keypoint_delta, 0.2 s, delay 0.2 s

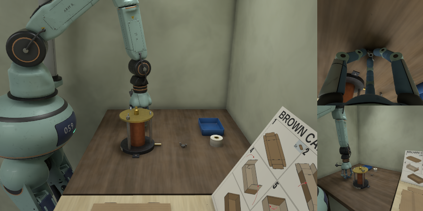R -78 459 1003, 0 100 0, 100 0 0, 20, tips 0 -18 146, 16 9 146, -15 9 146. Camera 1274, 0 35 94, 100 0 0

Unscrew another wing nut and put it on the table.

R500483500495500500505500500t500498499i502501501m498501501
